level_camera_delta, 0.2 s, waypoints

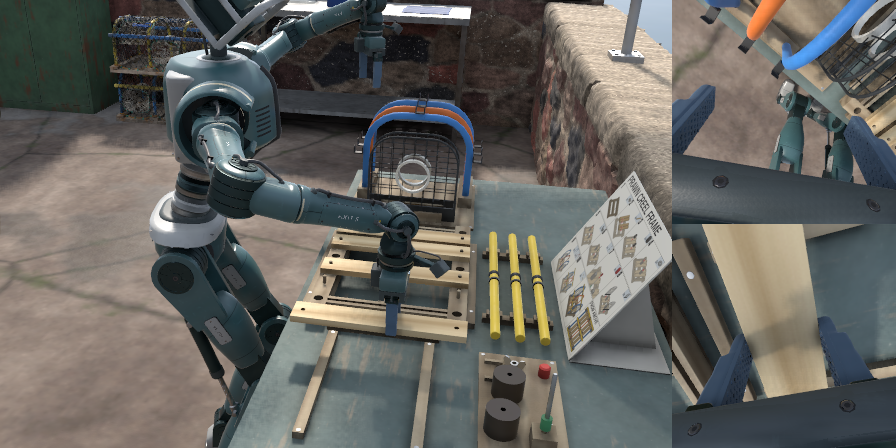R 123 737 1125, 1 100 0, -19 0 -98, 55. L 104 467 1952, 0 100 -1, 28 -1 -96, 110. Base. Camera 826, 1 43 90, 100 -2 0

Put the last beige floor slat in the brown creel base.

R510501553500500500490 L500500500500500500500 B500500500
